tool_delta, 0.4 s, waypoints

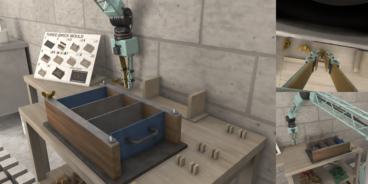R -55 411 1224, 8 100 6, 67 -1 -74, 17. Base. Camera 448, -1 35 94, 100 2 0

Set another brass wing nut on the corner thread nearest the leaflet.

R494505422500500501492 B500500500
